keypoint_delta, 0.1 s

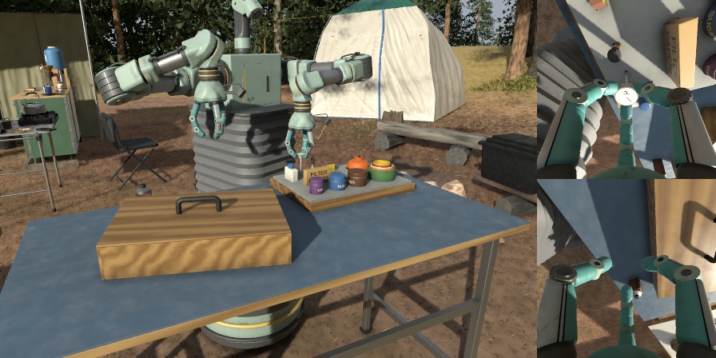R -168 220 1103, 0 100 0, -55 0 -83, 46, tips 0 -31 147, 26 16 146, -27 16 147. L 111 341 1302, -1 100 -1, 60 0 -80, 27, tips 0 21 147, 18 -10 146, -19 -11 147. Base. Camera 462, -1 32 95, 100 2 0

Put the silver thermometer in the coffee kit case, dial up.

R500500500497500496502500504t500500500i500500500m500500500 L501505500490499511508499487t500490496i489507495m513508494 B500500500
